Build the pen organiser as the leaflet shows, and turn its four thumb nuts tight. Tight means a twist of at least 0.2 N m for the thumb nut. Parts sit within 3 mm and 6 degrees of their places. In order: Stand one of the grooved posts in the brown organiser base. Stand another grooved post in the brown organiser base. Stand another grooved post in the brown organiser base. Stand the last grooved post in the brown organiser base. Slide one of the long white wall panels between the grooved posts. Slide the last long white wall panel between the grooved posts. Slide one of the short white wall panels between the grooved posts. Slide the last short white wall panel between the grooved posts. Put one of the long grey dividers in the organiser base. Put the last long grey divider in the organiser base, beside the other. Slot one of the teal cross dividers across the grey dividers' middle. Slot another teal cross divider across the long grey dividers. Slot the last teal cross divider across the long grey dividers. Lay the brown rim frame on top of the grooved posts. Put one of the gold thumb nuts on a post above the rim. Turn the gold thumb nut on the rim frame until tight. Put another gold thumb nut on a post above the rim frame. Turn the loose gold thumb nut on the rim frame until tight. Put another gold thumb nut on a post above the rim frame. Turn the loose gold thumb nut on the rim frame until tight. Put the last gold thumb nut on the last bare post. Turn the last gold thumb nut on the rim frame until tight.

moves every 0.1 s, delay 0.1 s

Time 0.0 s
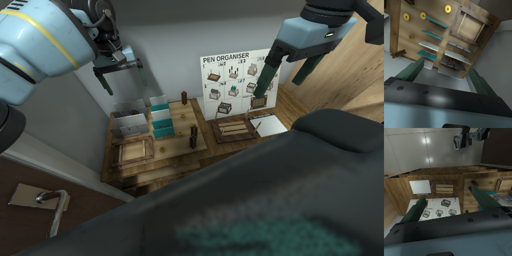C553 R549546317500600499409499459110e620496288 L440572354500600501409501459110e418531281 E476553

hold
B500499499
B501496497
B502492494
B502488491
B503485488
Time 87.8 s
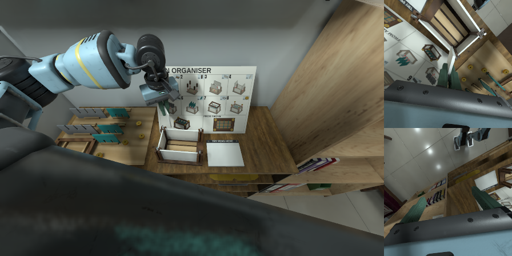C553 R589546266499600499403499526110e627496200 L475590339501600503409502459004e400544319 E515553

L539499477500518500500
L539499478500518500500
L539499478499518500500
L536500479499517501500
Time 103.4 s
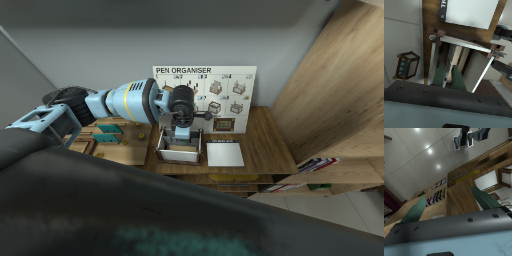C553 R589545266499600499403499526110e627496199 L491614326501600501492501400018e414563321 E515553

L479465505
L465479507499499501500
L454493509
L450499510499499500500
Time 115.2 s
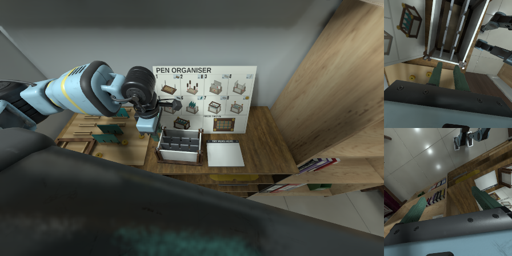C553 R589545266499600499403499526110e627496199 L463601322500600501494501400028e388554310 E515553

L449502508499499500500
L449502508499498500500
L449501508
L449501507500498500500
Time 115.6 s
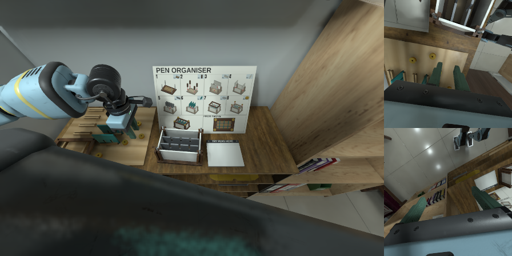C553 R589545266499600499403499526110e627496199 L441602325500600500497500400028e370549294 E515553

L449502507
L450502508500499500500
L453502507500498500500
L458501506
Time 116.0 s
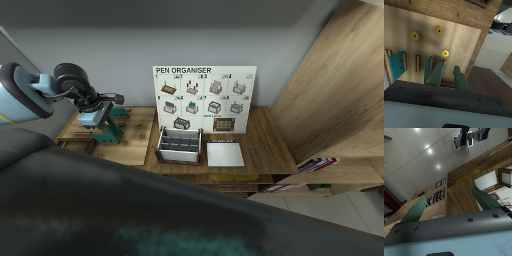C553 R589545266499600499403499526110e627496199 L418602329501600500499500400028e360544278 E515553

L469501505
L481501503
L492500501
L498500501500499501500
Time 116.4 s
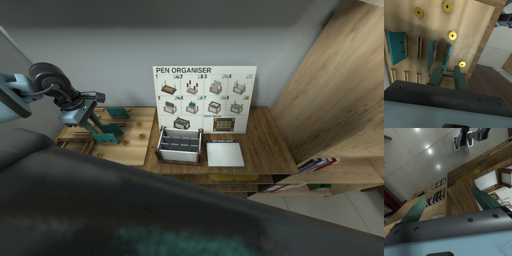C553 R589545266499600499403499526110e627496199 L404603331501600500500500400028e356541270 E515553

L500501500
hold
hold
hold
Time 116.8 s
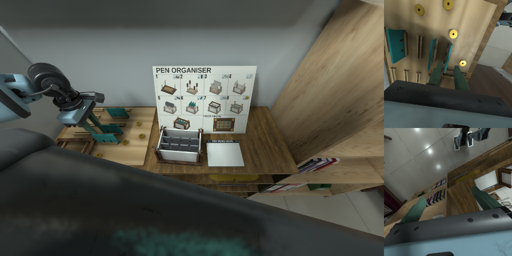C553 R589545266499600499403499526110e627496199 L403603331500600500501500400028e356541270 E515553

L500505500
L500512500
L500522500
L501529499
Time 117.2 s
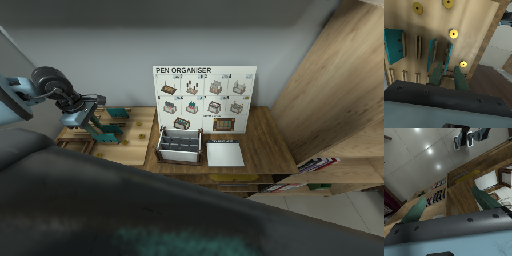C553 R589545266499600499403499526110e627496199 L403607331500600500501500400028e356541271 E515553

L500531499
L500527500
L500520500
L500513500
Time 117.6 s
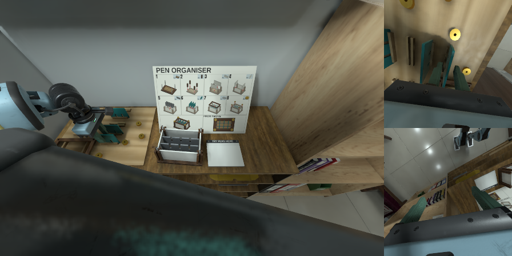C553 R589545266499600499403499526110e627496199 L404619331500600500501500400028e357543273 E515553

L500507500
hold
L500500500500501500500
L500499500500501500472
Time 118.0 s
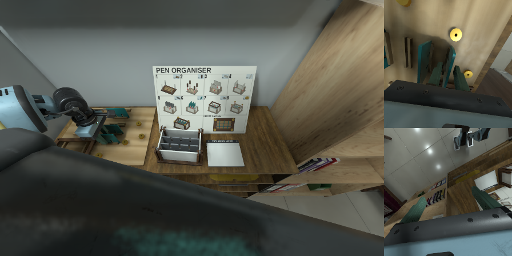C553 R589545266499600499403499526110e627496199 L403622331500600500501500400028e357544273 E515553

hold
L500500500
hold
hold
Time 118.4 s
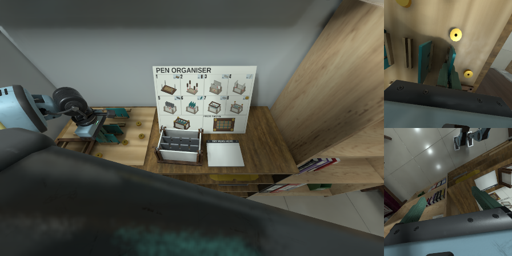C553 R589545266499600499403499526110e627496199 L404622331500600500500500400004e357544273 E515553

hold
L500494499
L500486499
L500472500
L501460500
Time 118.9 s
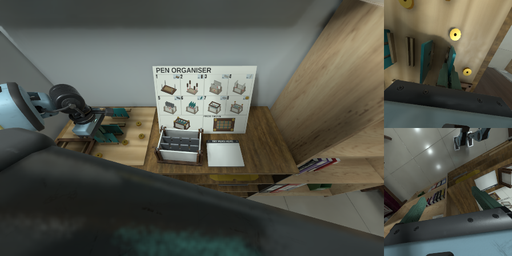C553 R589545266499600499403499526110e627496199 L404617330500600500500500400004e357543272 E515553

L501453500
L504452500500501500500
L511463500500506500500
L519477499500511500500
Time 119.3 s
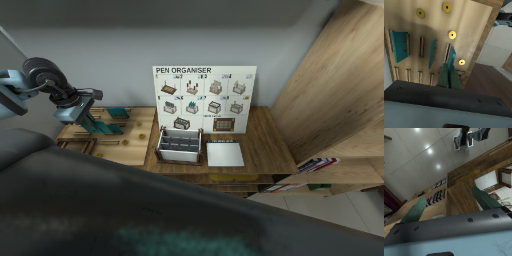C553 R589545266499600499403499526110e627496199 L405597330500600501499501400004e356540270 E515553

L526490498500515500500
L529496498500517500500e507505519
L531499497499518500500e509504521
L531499497500518500500
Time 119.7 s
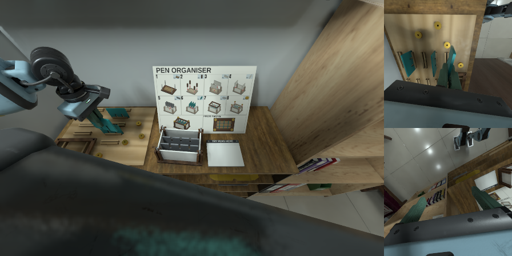C553 R589545266499600499403499526110e627496199 L416593329500600501475501403004e359542276 E515553

L531500496500518500500
L531499497500518499500
L531499497500518499500
L531499497500518500500
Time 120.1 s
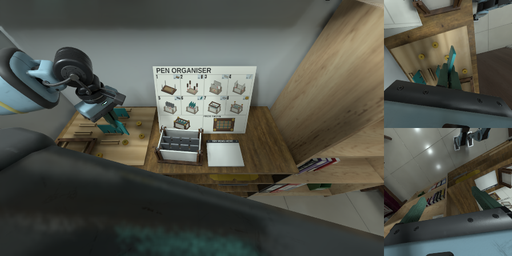C553 R589546266499600499403499526110e627496199 L430593328500600501450501414004e364545286 E515553

L531499497500518500500
L532499497500518499500e519503524
L531499497500517500500e520502524
L531499497500517500500e522503523
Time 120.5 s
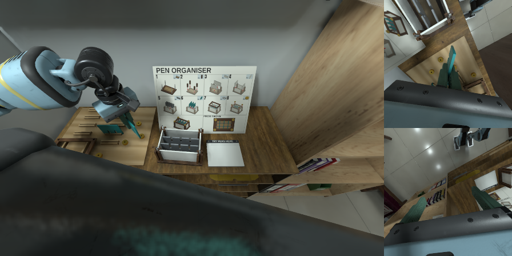C553 R589545266499600499403499526110e627495199 L444592326500600501428501431004e372547297 E515553

L531499497500518500500
L531500497500518499500
L531500497500518499500
L531499497500518500500
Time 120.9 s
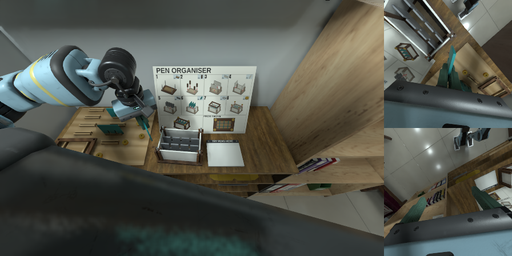C553 R589546266499600499403499526110e627496199 L458592325500600501412501453004e382549307 E515553

L531499497500518500500
L531499497500518500500
L531499497500518500500
L531499497500517500500
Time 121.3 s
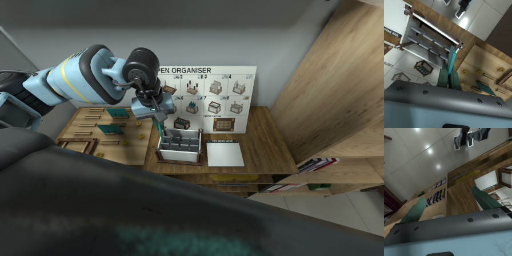C553 R589546266499600499403499526110e627496199 L472592324500600501402500479004e394550315 E515553

L530500497500517499500
L527502497500516499500
L520509498500512500500
L512517498501507500500e511505503
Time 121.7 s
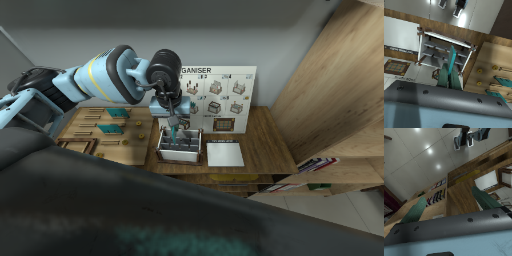C553 R589546266499600499403499526110e627496199 L484592323500600500400500504004e407551321 E515553

L505519499
L501515499500501499500
L500508500
L500503500
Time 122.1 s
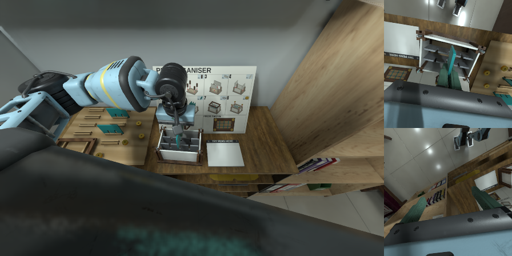C553 R589545266499600499403499526110e627496199 L486599322501600501400501508004e410554321 E515553

hold
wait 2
L499502500
L499504500501500501500
L500508500
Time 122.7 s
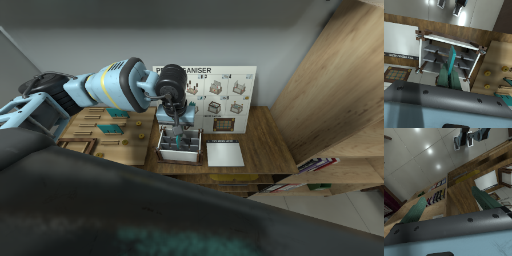C553 R589545266499600499403499526110e627496199 L486600322501600501400501508004e409555321 E515553

L500511499
L500515500
L500517500
L500515500
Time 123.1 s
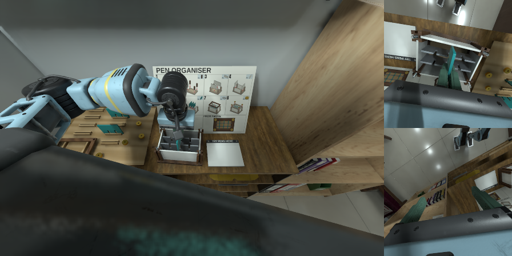C553 R589546266499600499403499526110e627496199 L486605322500600502400500508004e409557321 E515553

L500512500
L500509500
L500506500
hold
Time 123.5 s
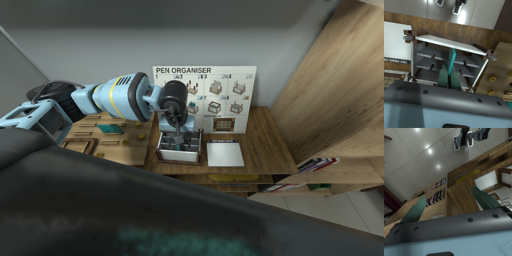C553 R589545266499600499403499526110e627496199 L486611322500600502400500508004e409560320 E515553

hold
hold
L500504500
L500508500
L500512500
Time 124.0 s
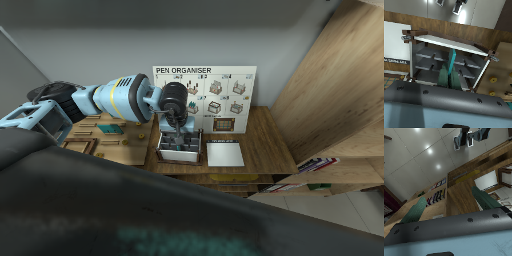C553 R589545266499600499403499526110e627496199 L486612322500600502400500508004e409560320 E515553

L501514500
L501511500
L500507500500500500514
L500504500
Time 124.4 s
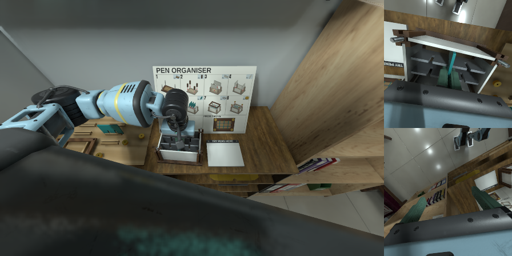C553 R589546266499600499403499526110e627496199 L486617322500600502400500508004e409563319 E515553

hold
hold
L500499500
L500493500
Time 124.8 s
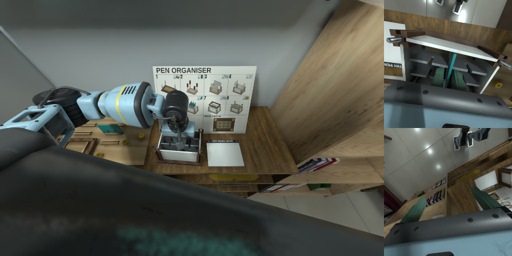C553 R589545266499600499403499526110e627496199 L487618322500600502400500508018e410563319 E515553

L500485500
L499472500
L497463501500499500510
L490467503500494500500
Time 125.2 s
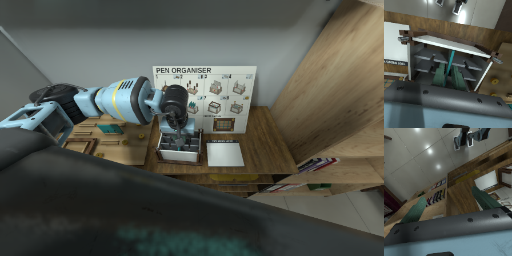C553 R589546266499600499403499526110e627496199 L486611322500600502400500508018e409560320 E515553

L481477505500489500500
L474489507500485500500
L470497508500483500500
L469501508499482500500
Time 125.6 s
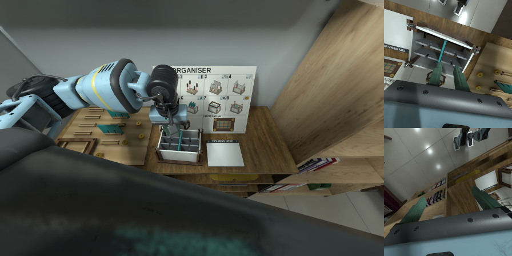C553 R589546266499600499403499526110e627496199 L479600324500600502400500493028e402555318 E515553

L469501508499481500500
L469501508500482500500
L469501508500482500500
L468501508500482500500
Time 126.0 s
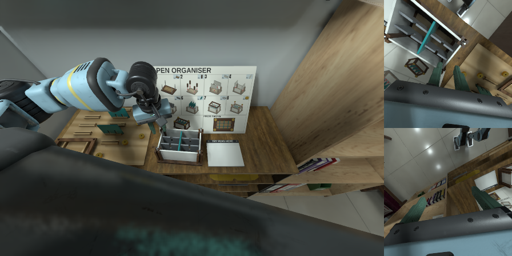C553 R589546266499600499403499526110e627496199 L465601328500600501406501466028e390554312 E515553

L468501508500482500500e476492482
L469501508500482500500
L469501508500482500500
L469501508500482501500
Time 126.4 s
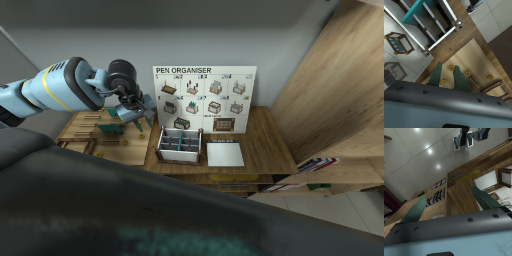C553 R589545266499600499403499526110e627496199 L451601331500600501419501441028e379551304 E515553

L468501509500482501500
L468501508500482500500
L468501508500482500500
L469501508500482500500
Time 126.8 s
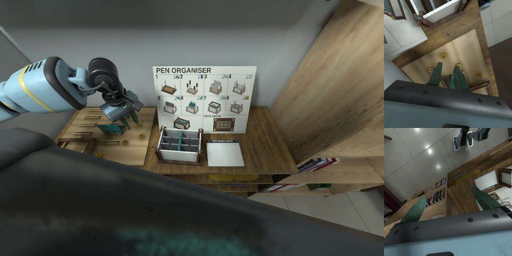C553 R589546266499600499403499526110e627496199 L437602335500600501438501421028e371549295 E515553

L469502508500482500500
L469501509500482500500
L469501509500482500500
L468501508500482500500
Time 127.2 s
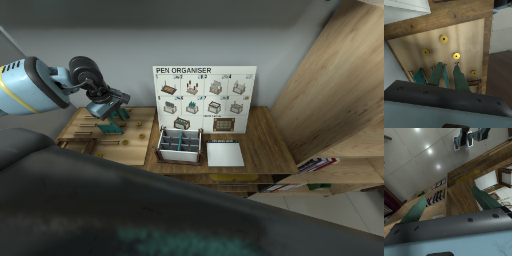C553 R589546266499600499403499526110e627496199 L423602339500600501463501407028e365547288 E515553

L469501507500482500500
L471501507500483500500
L474501507500485501500
L481501505500489501500
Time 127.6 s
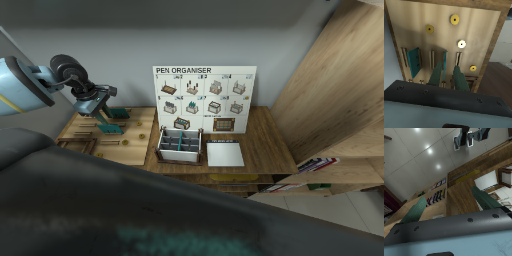C553 R589546266499600499403499526110e627496199 L409603342500600500489500401028e361545282 E515553

L488500503500493500500
L495500502
L499501501
hold
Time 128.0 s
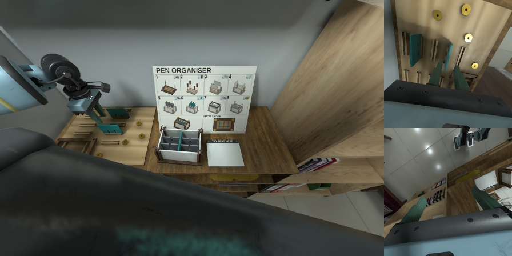C553 R589546266499600499403499526110e627496199 L403603344500600500501500400028e360544280 E515553

hold
hold
L500506500
L500513500
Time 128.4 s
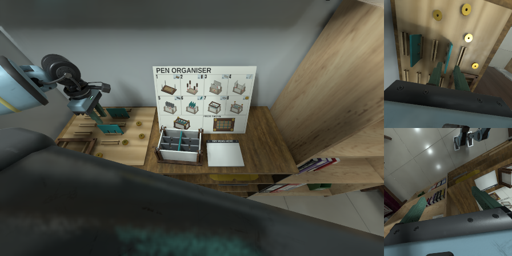C553 R589546266499600499403499526110e627496199 L403603344500600500501500400028e360545280 E515553

L500522500
L500528500
L500530499
L500527500
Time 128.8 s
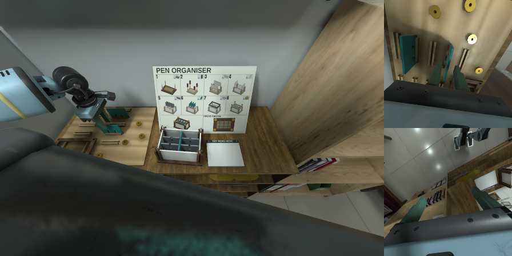C553 R589546266499600499403499526110e627496199 L404614344500600500501500400028e361546281 E515553

L500521500
L500513500
L500506500
hold
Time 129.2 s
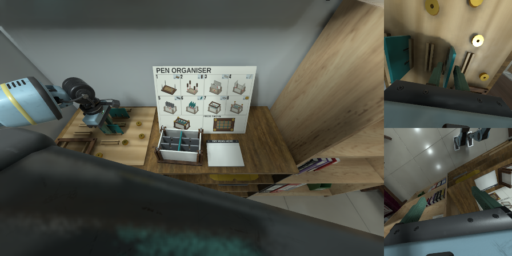C553 R589546266499600499403499526110e627496199 L404622344500600500501500400028e362549282 E515553

hold
L500500500500500500472
hold
hold
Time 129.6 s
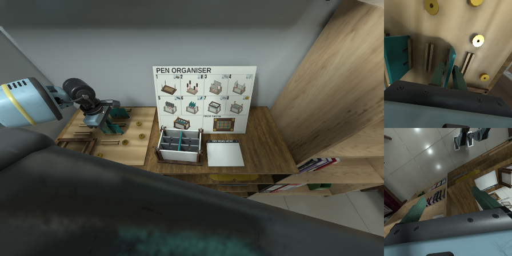C553 R589546266499600499403499526110e627496199 L404622344500600500501500400016e362549282 E515553

hold
hold
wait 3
L500493500
L500485500
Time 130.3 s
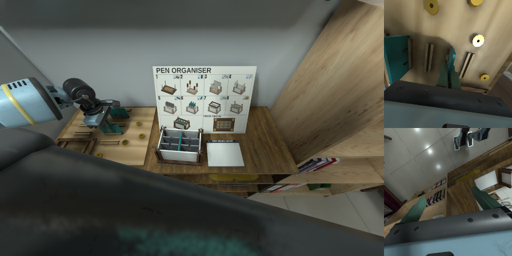C553 R589546266499600499403499526110e627496199 L404622344500600500501500400004e362549282 E515553

L500473500
L500461501
L501453501
L503452499499501500500
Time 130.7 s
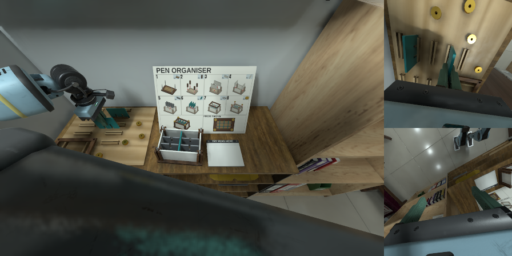C553 R589546266499600499403499526110e627496199 L404608344500600501501501400004e361546280 E515553

L512463497499506500500
L522477495500512500500e505496510
L529489494500515500500
L533495492500517500500
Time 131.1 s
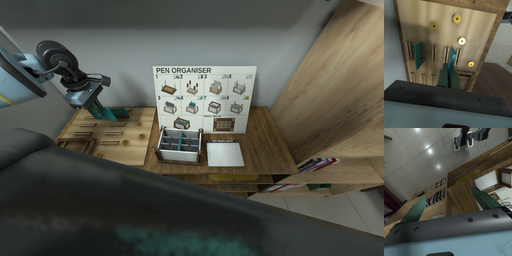C553 R589545266499600499403499526110e627496199 L410593342500600501488501401004e361544282 E515553

L535499491500518500500
L535499492500518500500
L535499492500518500500
L535500492500518499500
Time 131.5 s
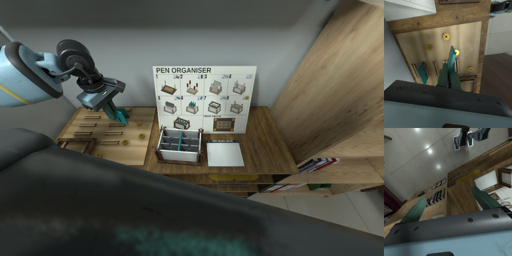C553 R589545266499600499403499526110e627496199 L426593339499600501462500408004e366545289 E515553

L534500492499518499500
L534499491499518500500
L535499491500517500500e519502521
L535499492500517499500e520501521
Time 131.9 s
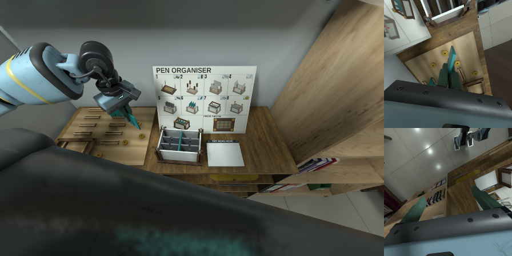C553 R589545266499600499403499526110e627496199 L441592335500600500438500422004e373548298 E515553

L535499492500518499500
L535500491500518500500
L535498492501518500500
L534499492500518500500
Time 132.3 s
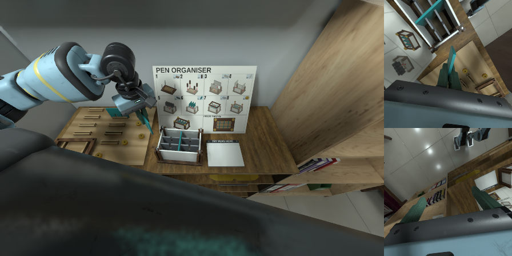C553 R589545266499600499403499526110e627496199 L457592331500600501419500441004e382549307 E515553

L534499492500518500500
L535499492500518499500
L535499491500518499500
L535499491500517500500
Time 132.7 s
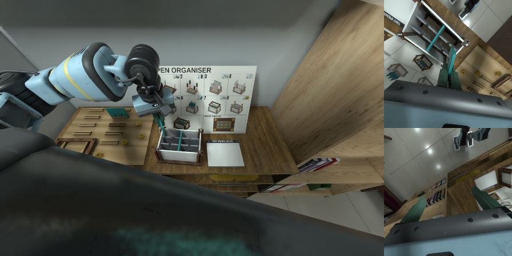C553 R589545266499600499403499526110e627496199 L472591327501600501406501466004e395551315 E515553

L535499492500517500500
L534500492500518500500e533497512
L533500492500518499500
L531501492500516499500
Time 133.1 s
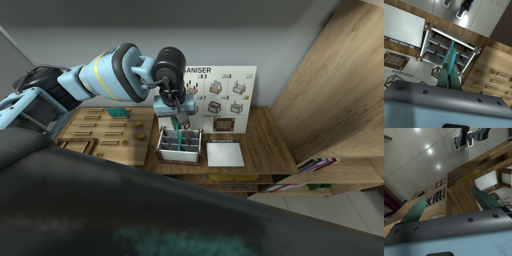C553 R589545266499600499403499526110e627496199 L487591324500600501400500493004e410551322 E515553

L523510494500511500500
L513517497500507500500
L505518498
L502515500
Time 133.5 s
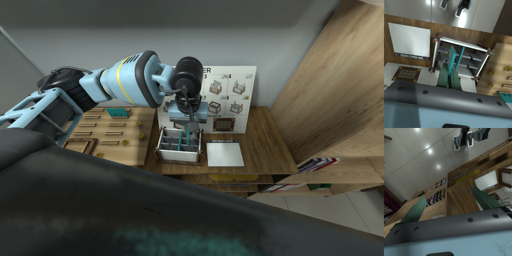C553 R589545266499600499403499526110e627496199 L496596321500600500400500508004e419553324 E515553

L500509500
hold
hold
L500500500
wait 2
L500504500
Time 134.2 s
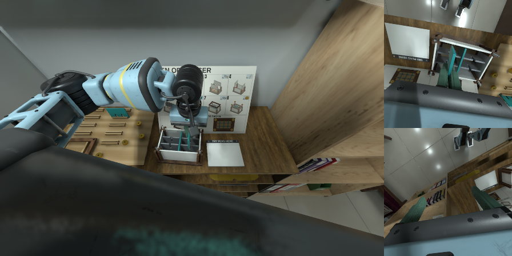C553 R589545266499600499403499526110e627496199 L496600321501600500400501508004e419555324 E515553

L500507500
L499509500
L500511500
L500515500
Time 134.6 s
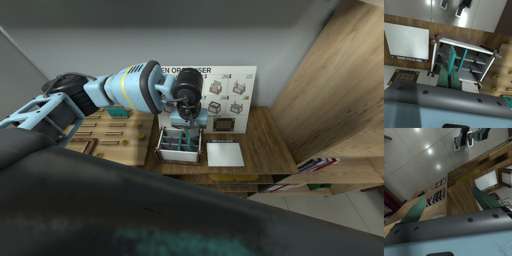C553 R589545266499600499403499526110e627496199 L496602321501600500400500508004e419557323 E515553

L500517500
L500515500
L500512500
L500508500
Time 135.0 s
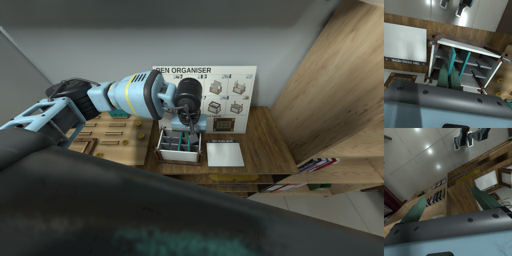C553 R589545266499600499403499526110e627496199 L496609322500600500400500508004e419560323 E515553

L500505500
L500503500
hold
hold
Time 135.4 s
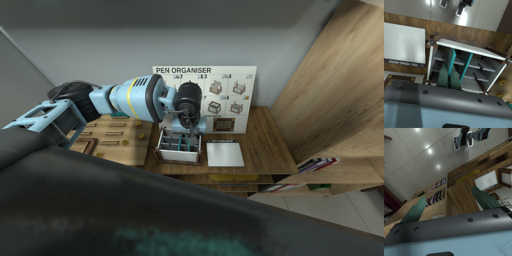C553 R589545266499600499403499526110e627496199 L496612322501600500400500508004e419561322 E515553

hold
L500503500
L500507500
L500512500
L501514500
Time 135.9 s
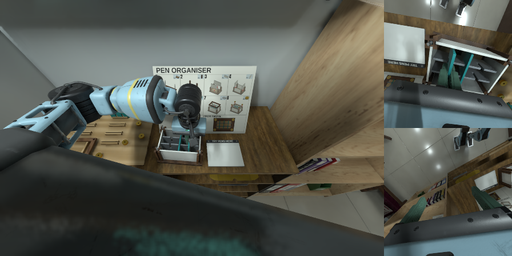C553 R589545266499600499403499526110e627496199 L496613322501600500400500508004e419562322 E515553

L501512500
L500508500500500500514
hold
L500501500
